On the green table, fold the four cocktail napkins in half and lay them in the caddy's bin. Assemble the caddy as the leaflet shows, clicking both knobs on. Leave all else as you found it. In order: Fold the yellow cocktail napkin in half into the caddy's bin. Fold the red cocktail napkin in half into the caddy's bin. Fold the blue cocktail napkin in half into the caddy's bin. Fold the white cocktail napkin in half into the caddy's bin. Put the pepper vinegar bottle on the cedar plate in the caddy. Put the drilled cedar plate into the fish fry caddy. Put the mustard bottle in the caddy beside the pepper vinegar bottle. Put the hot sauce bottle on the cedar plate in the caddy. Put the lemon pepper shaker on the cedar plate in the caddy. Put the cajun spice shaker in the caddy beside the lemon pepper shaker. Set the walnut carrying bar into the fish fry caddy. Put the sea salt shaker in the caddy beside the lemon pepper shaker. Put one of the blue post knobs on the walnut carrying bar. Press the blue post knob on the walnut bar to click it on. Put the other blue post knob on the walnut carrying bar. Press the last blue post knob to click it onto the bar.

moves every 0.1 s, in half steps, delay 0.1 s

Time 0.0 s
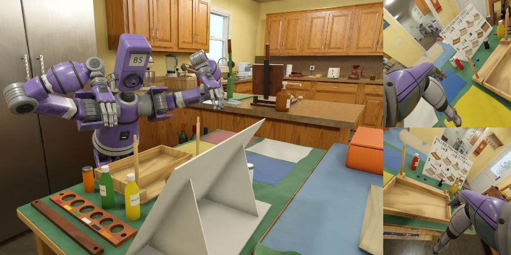C515 R422558487500600500552500414096t515488623i521606624m504606625r487607622e344536482 L520548520500600500449500586096t515512623i521394624m504394625r487393622e534540599

hold
R500494500e504502496 L500494500
R499482501e514502489 L499480501e501504484
R499466501e520496489 L497464503e504498473
R499452501e521486490 L499452501500500500500e501490470
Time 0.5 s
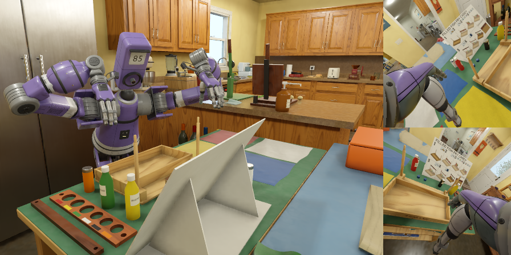C515 R422554487500600500552500415096t515488623i521606624m504606625r487607622e346536480 L519544521500600500449500586096t515512623i521394624m504394625r487393622e534540596

R501442501e525478491 L500442500e497478469
R500450500e520478494 L500452500e496478476
R500462500e513478496 L500462500e497478486
R500466500e508476497 L500464500e497476489
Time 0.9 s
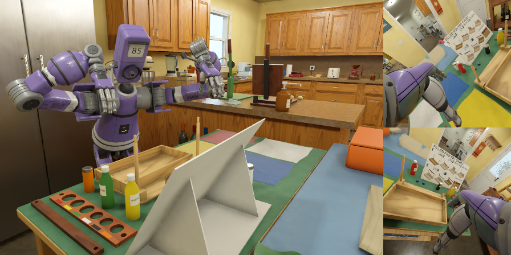C515 R422543487500600500552500414096t515488623i521606624m504606625r487607622e350532479 L519534521500600500449500586096t515512623i521394624m504394625r487393622e533536591

R500458500e511472500 L501456499e497470486
R501456499e513474498 L501456499e496472482
R501460499e514476497 L500460497e494478480
R501470499e506476500 L501472499e496484484
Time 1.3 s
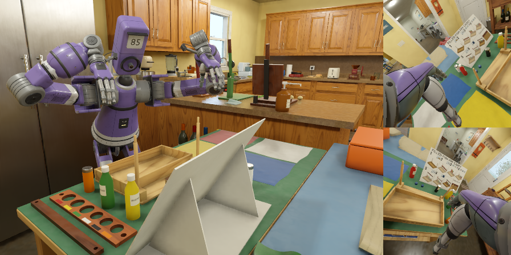C515 R422535487500600500552500415096t515488623i521606624m504606625r487607622e353526479 L520525521500600500449500586096t515512623i521394624m504394625r487393622e532530588

R501482499e499482501 L501484499e497490492
hold
hold
hold
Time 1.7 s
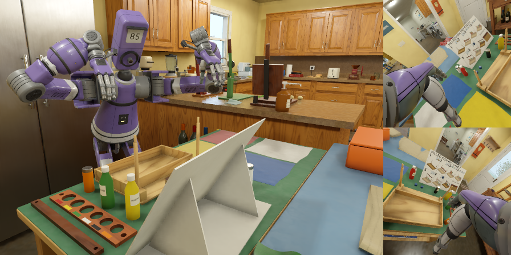C515 R422533487500600500552500415096t515488623i521606624m504606625r487607622e353524479 L520523520500600500449500586096t515512623i521394624m504394625r487393622e532529587

hold
hold
L500500500 B497498503
B490493513
B479485528
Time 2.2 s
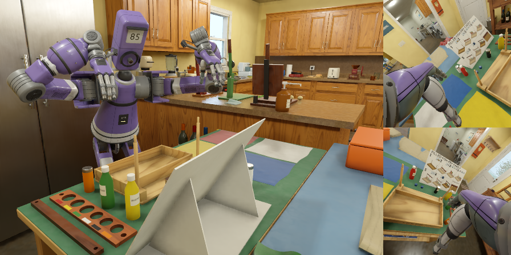C515 R423533488499600500553500415096t515488623i521606624m504606625r487607622e352524479 L520523522500600500448500585096t515512623i521394624m504394625r487393622e530529589

L494496503 B469476542
B460469553
B455465559
B452463563
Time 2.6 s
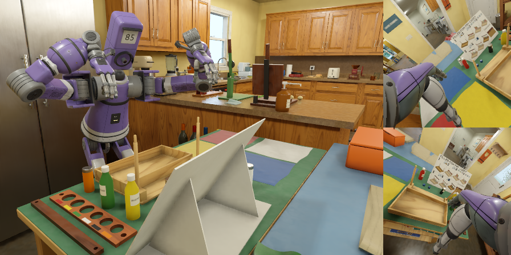C515 R420533498499600500564500423096t515488623i521606624m504606625r487607622e352524480 L511523546500600500436500577096t515512623i521394624m504394625r487393622e512529614

R497500500 B454464562
B458467557
B464472549
B473479536
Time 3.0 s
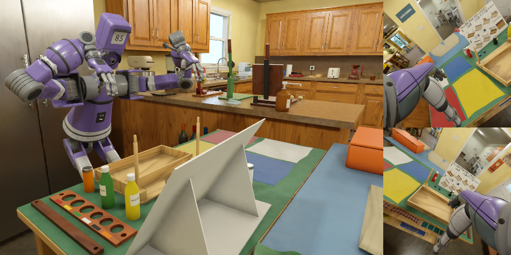C515 R413532510500600500576500435096t515488623i521606624m504606625r487607622e350524480 L495523572501600500424501565096t515512623i521394624m504394625r487393622e487529639

B484487523
hold
hold
hold
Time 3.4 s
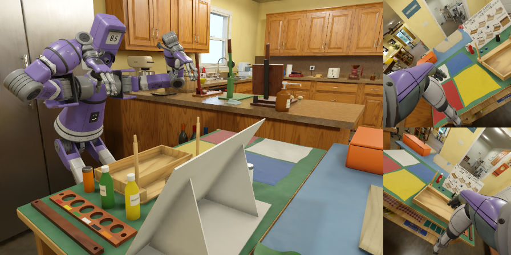C515 R413533512500600500579500438096t515488623i521606624m504606625r487607622e350524480 L492523577500600500422500562096t515512623i521394624m504394625r487393622e480529644

hold
hold
hold
hold
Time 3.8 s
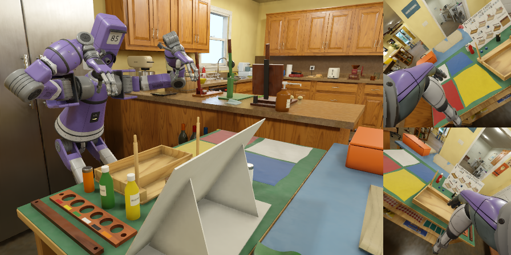C515 R413533512500600500579500438096t515488623i521606624m504606625r487607622e350524480 L492523577500600500422500562096t515512623i521394624m504394625r487393622e480529644

R517500500t500501500i500499500m500499500r500499500e506490503 L510506496t500499500i500501500m500501500r500501500
R533500501t500506501i500494501m500493500r500493500e510482504 L518512490t500494501i500506501m500507500r500507500e497498506
R544502501t500511501i500489501m500488500r500488500e514476506 L525516489t500489501i500511501m500512500r500512500e499494513
R545502500t500515501i500486501m500488500r500488500e516476507 L527516487t500485501i500514501m500512500r500512500e496490516
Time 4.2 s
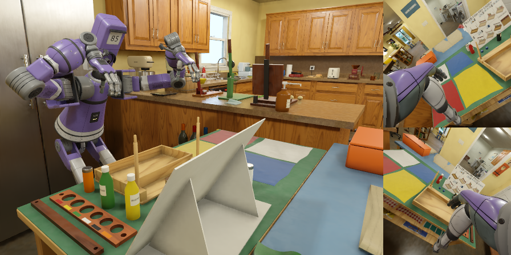C515 R418533512499600500579500438090t515494624i521599625m504600625r488600622e352521481 L495525576500600500422500562090t515506624i521401625m504400625r488400622e480528645

R549504498t500513500i500488500m500488500r500488500e516476507 L528518486t500487500i500512500m500512500r500512500e499494513
R554506500t500505500i500498500m500498500r500494500e521474510 L530522484t500495500i500502500m500502500r500506500e501500507
R561508501t500510500i500495500m500496500r500493500e527472513 L534526483t500490500i500505500m500504500r500507500
R566508501t500504500i500498500r500498500e537478514 L537530483t500496500i500502500r500502500
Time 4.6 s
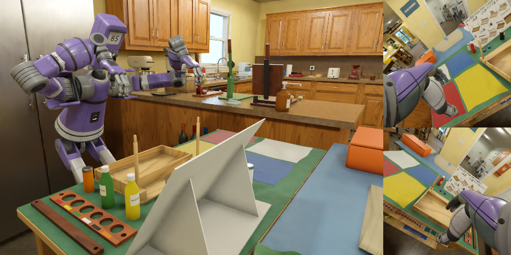C515 R429534512499600500578501438069t515506624i521590626m504591625r488589622e357515483 L502529573500600500422500562069t515494624i521410626m504409625r488411622e480528646

R572512501i500496500m500495500r500496500e544490512 L538534481i500504500m500505500r500504500
R576514502i500497500m500495500 L538538479i500503500m500505500
R582518502t500510500i500495500m500497500 L539542477t500489499i500506500m500503500
R586522504t499500500i500499500 L541548476t499500500i500501500
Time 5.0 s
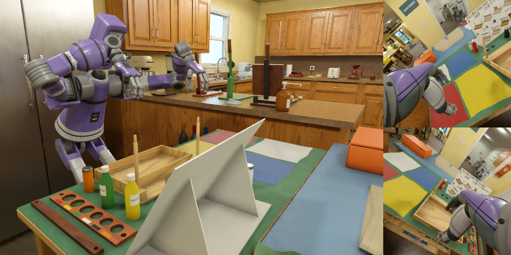C515 R445537512499600500579501438058t515511624i521584626m504585625r488585622e368514486 L509537568500600500422500562058t515489624i521416626m504415625r488415622e480532644

R586526504t500498500m500499500 L539552474500500500500t500502500m500501500
R589530506500502497500i500501500 L538558473i500498500
R591536508 L537562474500502500500
R593546511 L538568476t500501500
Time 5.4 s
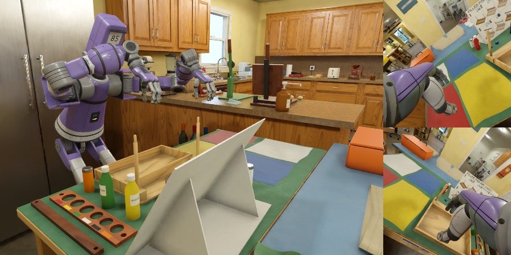C515 R463543513499600500578501437060t515510624i521584626m504585625r488585622e382517492 L517548563499600501422499563059t515490624i521416626m504415625r488415622e481537641

R595556512 L538572476499502499500
R593568513499502499500 L532572476
R588576514 L527574479
R579580514500502497500 L524574481500502500500
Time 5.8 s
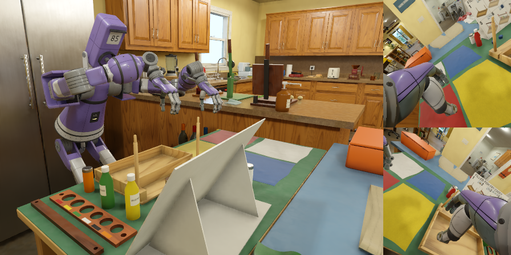C515 R482556516499600500577501437060t515509624i521584626m504585625r488585622e396523501 L524563558500600500423500564060t515491624i521416626m504416625r488415622e481543638

R567578509501502499500 L518570484
R554580505 L511566486
R540574503 L508562489
R527572501 L506560489
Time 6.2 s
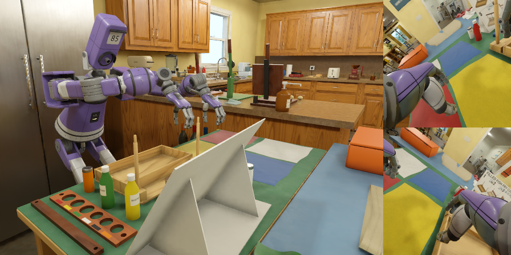C515 R494572517499600500577501436060t515509624i521584626m504585625r488585622e404532508 L527577555499600500423499564060t515491624i521416626m504416625r488415622e480550637

R517566500499502499500e507530510 L504554490
R514564500e503528508 L503550491
R510558499e504526507 L503546494
R507554499 L501542496
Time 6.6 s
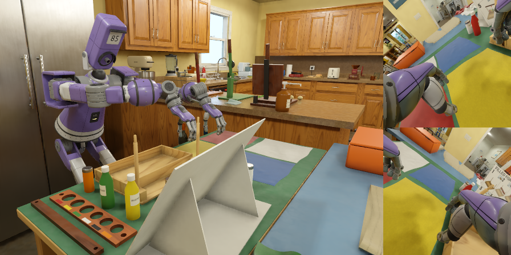C515 R497584517499600500576500435060t515509624i521584626m504585625r488585622e406538510 L528588553500600500423500564060t515491624i521416626m504416625r488415622e479554636

R506550500 L500538497
R506546500 L500534497
R504544499 L500530497
R501540499 L500526497
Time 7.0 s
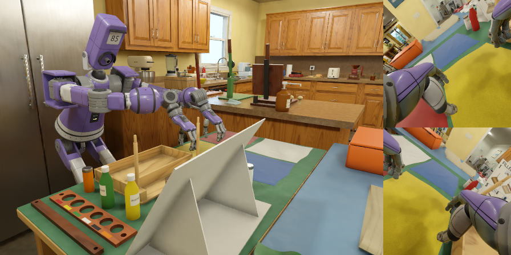C515 R498594517499600500576500435060t515509624i521584626m504585625r488585622e406543512 L528595553500600500423500564060t515491624i521416626m504416625r488415622e478557636

R501526499 L499518499
R500508500
hold
hold
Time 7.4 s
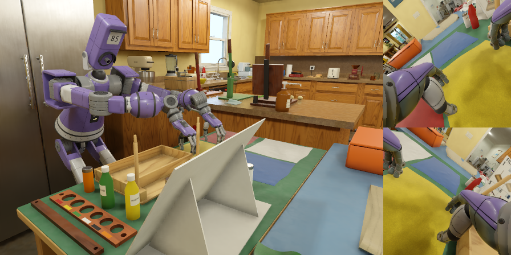C515 R498597517500600500576500435060t515509624i521584626m504585625r488585622e406545512 L528597552500600500423500564060t515491624i521416626m504416625r488415622e478558636

hold
hold
L503500500
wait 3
R500508500500500497500 L499506499499500499500
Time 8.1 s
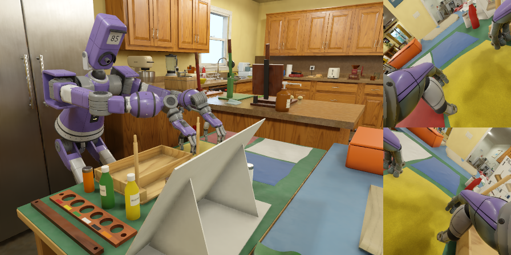C515 R498597517500600500576500435060t515509624i521584626m504585625r488585622e406545512 L528597552500600500423500564060t515491624i521416626m504416625r488415622e478558636

R500516500 L499516499
R500522500 L497522500497502497500
R500520500499498499500 L499520501
L499512501
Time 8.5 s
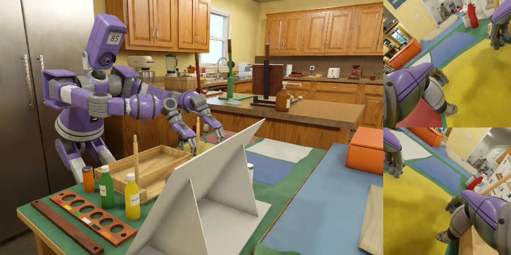C515 R498601517501600500577499436060t515509624i521584626m504585625r488585622e406547512 L528601552501600499424502565060t515491624i521416626m504416625r488415622e477560637

R499506499499500499500
hold
hold
L500502500
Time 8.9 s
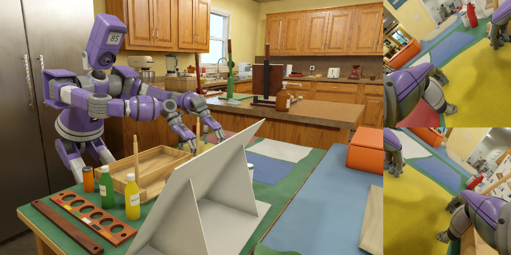C515 R498602517502600499577498436060t515509624i521584626m504585625r488585622e405548511 L528601552501600499424502565060t515491624i521416626m504416625r488415622e477560637

R500502500 L500504500
R500506500 L500506500
R500508500 L500506500
R499508501 L500508500
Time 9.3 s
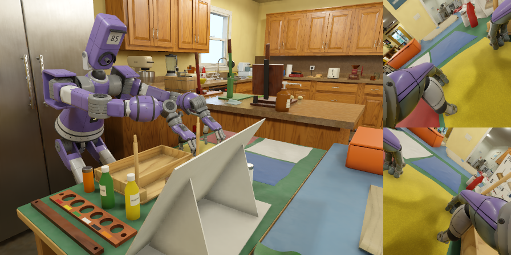C515 R498602517502600499577498436060t515509624i521584626m504585625r488585622e406548511 L528602552501600498424502565060t515491624i521416626m504416625r488415622e477561637

L501510499
R500508500
hold
hold
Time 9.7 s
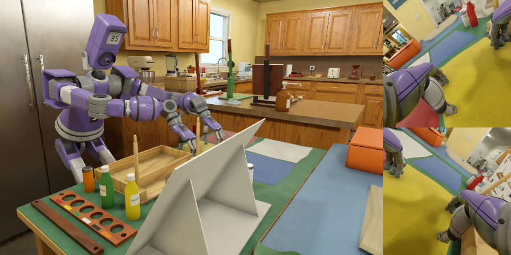C515 R498602517502600499577498436059t515510624i521584626m504585625r488585622e406548512 L528602552501600499424502565060t515491624i521416626m504416625r488415622e477561636

hold
R501508501500500500500
R503508500501500501500t500499500 L501508501501500501500
hold
R500508500500500503500t500499500 L500508500501500501500
Lt500499501
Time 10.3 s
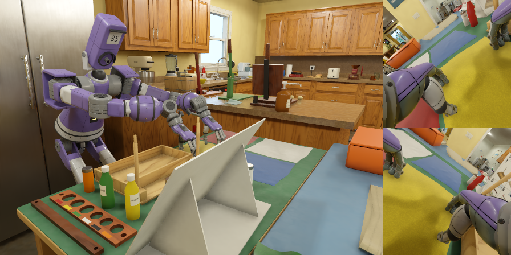C515 R498602517501600500576499436060t515509624i521584626m504584625r488585622e406548512 L528602552500600499424501565060t515491624i521416626m504416625r488415622e477561636

L500510500
Rt501499501
hold
Lt500498500i500502500m500501500r500505500
Lt501493499i500504500m500502500r500506500
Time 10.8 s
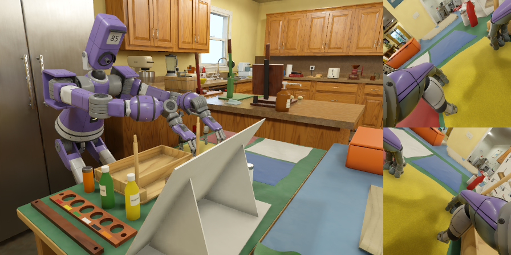C515 R498602517500600500577500436059t515510625i521584626m504584625r488585622e406548512 L528602552500600500424500565060t515491625i521416626m504416625r488415622e477560636

Rt501498500 Lt501488499i500507500m500504500
Rr500498500 Lt501487499i500507500m500505500r500503500
Rt500503499i500497500m500498500r500494500 Lt500491500m500505500r500503500
Rt500508499i500494500m500497500 Lm500505500r500504500
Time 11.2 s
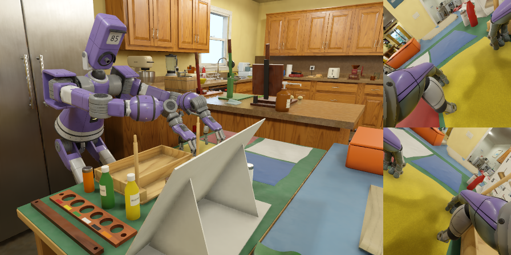C515 R498602517500600500577500436059t515510625i521584626m504584625r488584622e406548512 L528602552500600499424501565051t515485624i521419626m504418625r488421622e477561636

Rt501510499i500494500m500496500 Lt500495500m500504500r500505500
Rt501516498i500490499m500492499r500497500 L501510501t500497500m500502500r500502500
R500510500501500501500r500496500 L501508501t500499500i500502500r500498500
Rt501513498i500490498m500491499r500494500 Lt500501500i500500499m500498500r500495500
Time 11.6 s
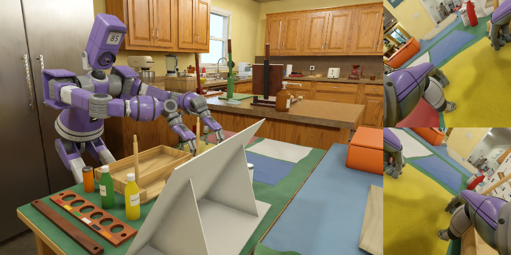C515 R498602517500600500577500436043t516521623i521579625m504580625r488578622e406548512 L528602552500600499424500565048t515485625i521421626m504422625r488425622e477560636

Rt500504500i500491499r500493500 Lt500498500i500501500m500501500r500498500
R499508501t499490502i500499500m500501501r500502500 Lt500496500i500502500r500504500
Ri500500501 Lt500491499i500504500m500502500
R500502500500500500500t499489501 L501502499t500487498i500507499m500504499
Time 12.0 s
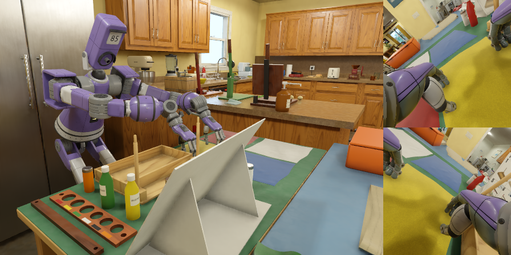C515 R498602516501600500576500436035t516526623i521577625m504575624r488574622e406548512 L528602552500600500424500565047t515485625i521421626m504423625r488425622e477560636

Rt499489501 Lt501486498i500508499r500502500
R501502499t499491501 Lt501488498i500507499m500504500r500503500
Rt500492501 L500500500t500493499i500506500m500504500r500504500
L499500501t500495499i500506499m500504500r500504500
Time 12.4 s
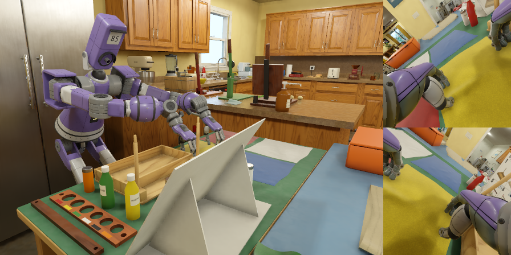C515 R499602516501600500576499435044t515518624i521576626m504577625r488577622e406548512 L528602552500600500424500565027t516470623i521429625m504427625r488428622e477560636

Rt500494500 Lt500499500i500503500m500504500r500504500
Lt500502501i500500501r500504500
R499506501 L500504500t499504502i500499501
L500506500m500501500r500503500
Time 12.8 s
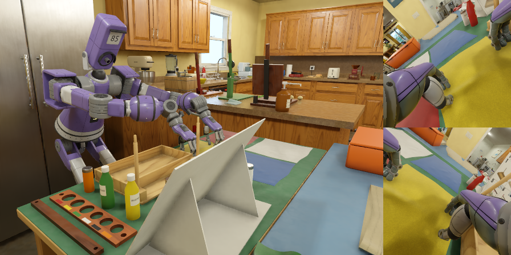C515 R499602516501600500576500435047t515515624i521576626m504577625r488577622e406548512 L528602552500600500424500565022t516469623i521433625m504431625r488434622e477561636

Rt500497500 L500510500m500501500r500503500
R500508500t500503500i500495500m500496500r500495500 Lr500502500
Rt500505500i500494500m500495500 Lt500503500i500498500r500498500
Rr500495500 Lt500506501i500497501m500498501r500494500
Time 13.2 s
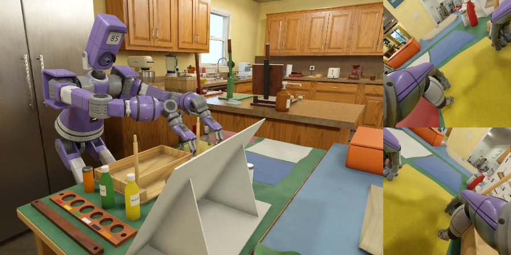C515 R499602516501600500576499436044t515516624i521576626m504574625r488574622e406548512 L528602552500600499424501565022t515470624i521433625m504432625r488436622e477561636

Rt500505500i500498499m500496500 Lt500507501i500496501r500493500
Rt500505500 Lt500507501m500497501
Rt500505500 Lt499508501i500495501
R501508499t500505500 Lt499508501i500495501m499497501
